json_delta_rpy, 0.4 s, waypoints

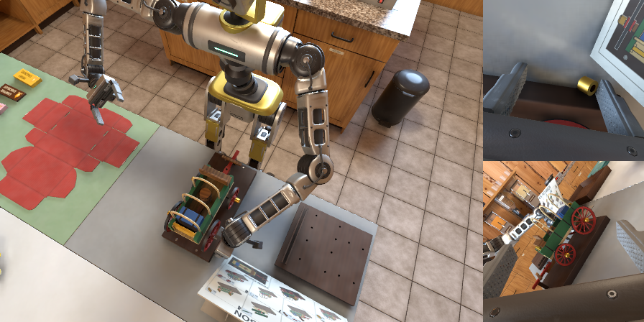R 328 -347 216, 57 82 -1, 66 -47 -59, 110. L 515 189 0, 6 -21 -97, 100 -1 7, 77. Base. Camera 668 307 953, -44 -19 -88, -44 90 2

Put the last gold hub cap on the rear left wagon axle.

{"right": {"position": {"x": 0.4, "y": -0.2, "z": 0.7}, "rotation": {"roll": 0.0, "pitch": 0.1, "yaw": 0.0}}, "left": {"position": {"x": 0.2, "y": 0.0, "z": 0.9}, "grip": 0.65}, "base": {"forward": 0.0, "left": -0.3, "turn_left": 0.0}}
